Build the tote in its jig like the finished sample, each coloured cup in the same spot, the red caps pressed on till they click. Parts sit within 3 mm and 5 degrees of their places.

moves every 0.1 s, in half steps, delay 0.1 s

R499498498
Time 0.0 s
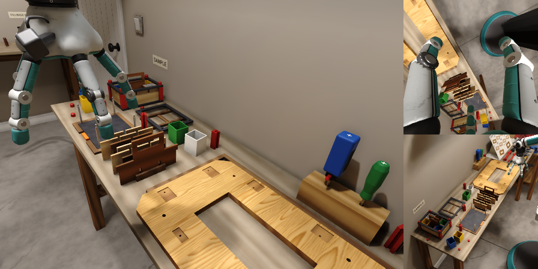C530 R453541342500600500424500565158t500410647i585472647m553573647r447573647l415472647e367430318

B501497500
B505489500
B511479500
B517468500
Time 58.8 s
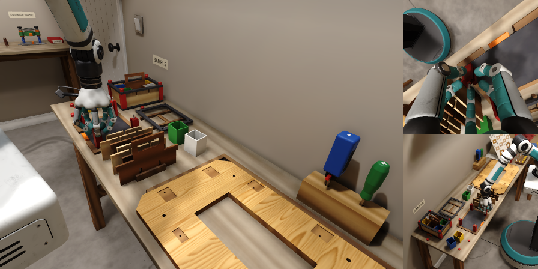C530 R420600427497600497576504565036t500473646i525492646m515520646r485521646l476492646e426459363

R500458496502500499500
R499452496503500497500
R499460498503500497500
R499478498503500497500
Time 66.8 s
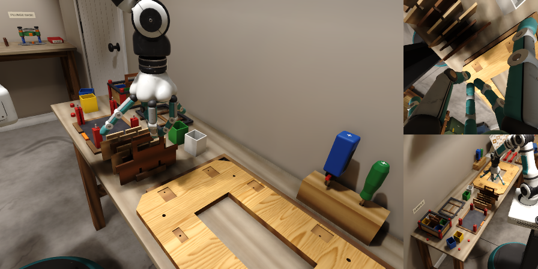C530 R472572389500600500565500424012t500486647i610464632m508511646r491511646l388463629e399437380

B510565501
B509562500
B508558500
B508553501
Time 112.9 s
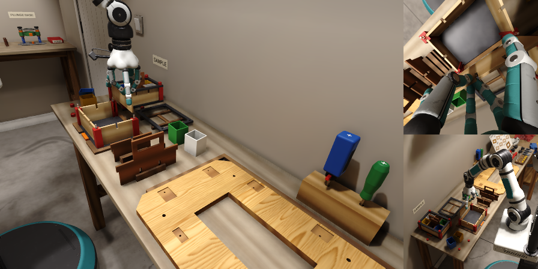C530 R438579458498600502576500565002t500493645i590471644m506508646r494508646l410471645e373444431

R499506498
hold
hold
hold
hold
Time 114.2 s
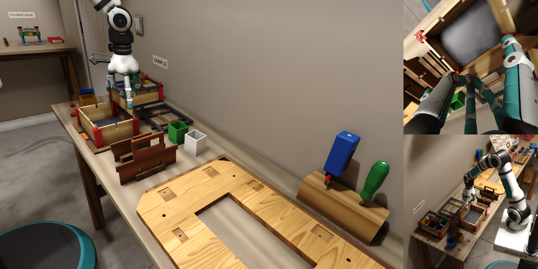C530 R438581458498600503576500565002t500493645i589471645m506508646r495508646l410471645e373444431

hold
R499500498
hold
hold
hold
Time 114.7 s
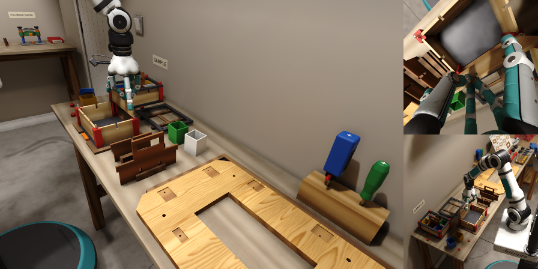C530 R438581458498600503576500565002t500493645i589471645m506508646r495508646l410471645e374445431

R499500498
R499502498
R497506499501500502500
R497506499
R499506498
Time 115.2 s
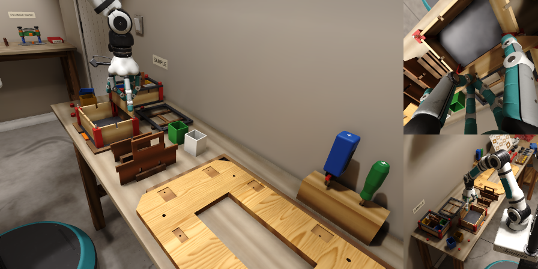C530 R438583458497600503576500565002t500493645i589471645m506508646r495508646l410471645e375445431

R499506498
hold
R497500499
hold
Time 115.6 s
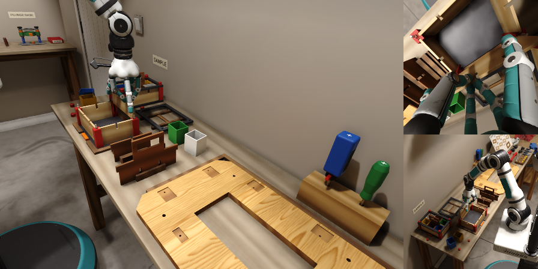C530 R438584458497600503576500565002t500493645i589471645m506508646r495508646l410471645e375446432

hold
R499520498
R500544500502500499500
R498560501
R497562499
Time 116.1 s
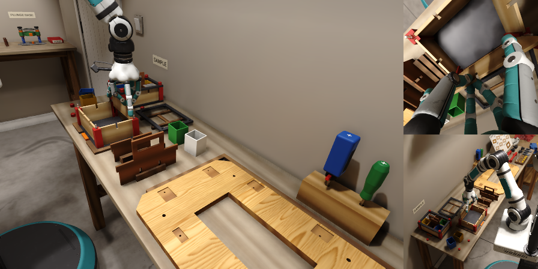C530 R438590458498600503576500565002t500493645i589471645m506508646r495508646l410471645e380450433

R497550499
R499530498t500526479
R499512498
hold
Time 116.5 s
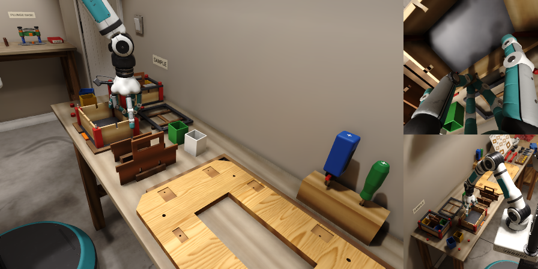C530 R438600458498600504576500565002t500493646i589471645m506508646r495508646l410471645e384454435

hold
Rt500514491m492488492r509487491
Rt500501500m500499500r500499500
Rt500499500m500501500r500501500
hold
Rt500500499m500500499r500500499
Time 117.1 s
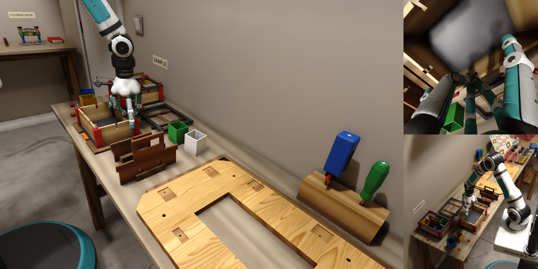C530 R438600458498600504576499565006t500490647i589471645m507510647r493510647l410471645e384454435

Rt500500499m500500499r500500499
R497498499499500498500t500499499r500501499
hold
R499486498
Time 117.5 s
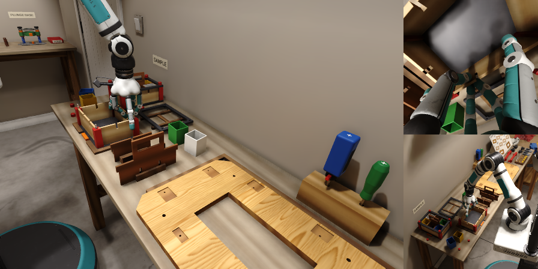C530 R438600458498600503576499565008t500489646i589471645m507510646r493510646l410471645e384454435

R499468498500498500500
R504452488500488500500
R508446471500470500500t500499500i506498497l495498497
R515456456499452498500t500498501i513496492m500501501r500500501l487496492
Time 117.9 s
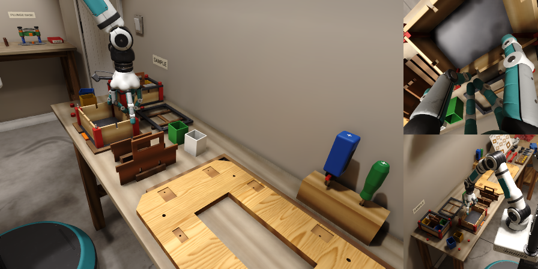C530 R438593457498600503571499570008t500489645i590471645m507510646r493511646l410471645e381451433

R520474447499438498500i513496492l484495490
R523488442499432498500t500498501i513496491m501501500r499501500l487496491
R523494442499432498500i511496491l490497492
R522494440499432496500i509497493l492498494
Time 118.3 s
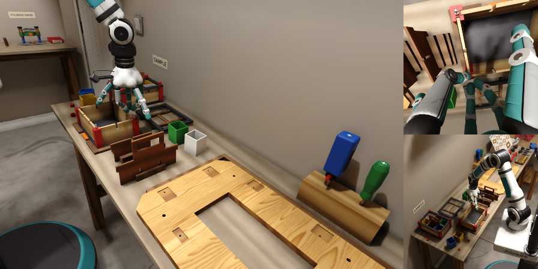C530 R443588445499600502533498594011t500487646i605466636m508511646r492511646l394466635e379448428

R522494440499430496500i506498495
R522492440499430498500
R520494441497432499500l499500499
R521496443497432499500
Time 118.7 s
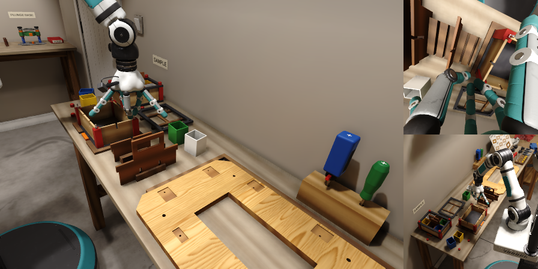C530 R449587431499600501477499597012t500486647i612464630m508511646r492512646l388464630e382448421

R522498445499434498500
R518506452499444498500
R510520464497458499500
R505524479497474499500
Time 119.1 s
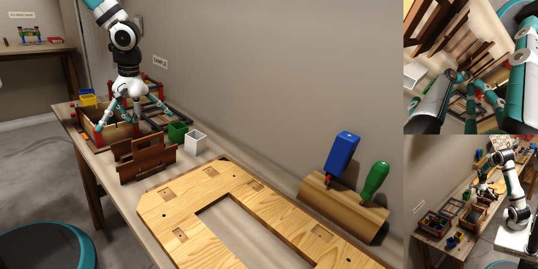C530 R453589421499600500439500580012t500486647i611464631m508511646r492512646l387464629e385451417

R503518490
R499510496499498498500
R497504499
hold
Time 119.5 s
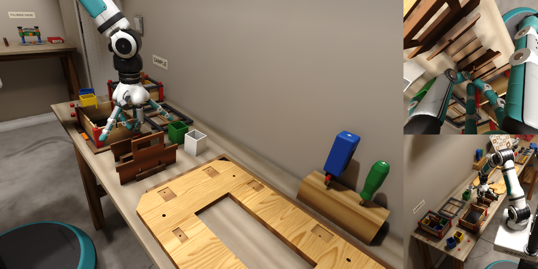C530 R453592420500600499436500577012t500486647i611464631m508511646r492512646l387464629e386452416

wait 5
R496498501
hold
hold
hold
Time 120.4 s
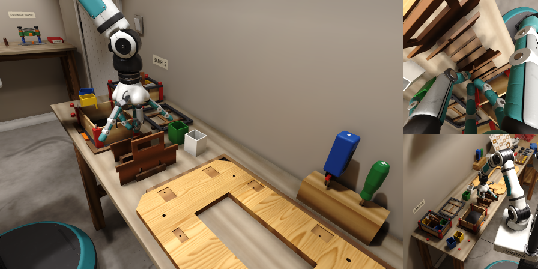C530 R453592420500600499436501577012t500486647i611464631m508511646r492512646l387464629e386452417

R497514499
R497530499
R497538499
R497534499
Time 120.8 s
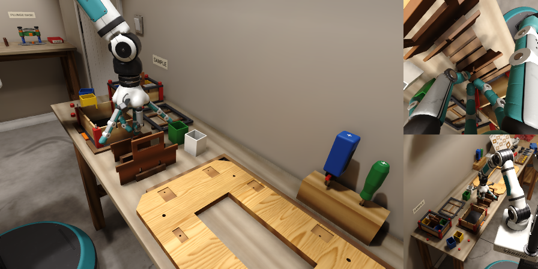C530 R453596420500600499436501577012t500486647i611464631m508511646r492512646l387464629e389455417

R497526499
R496518500
R497508499
hold
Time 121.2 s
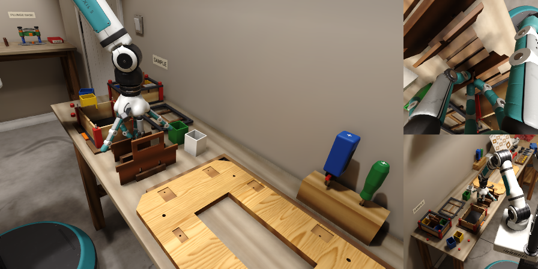C530 R453602420500600499436500577012t500486647i611464631m508511646r492512646l387464629e392457417

hold
hold
Rt500504500m498498500r501498500
Rt500505500m497497500r502497500
Rt500505500m497497500r502497500
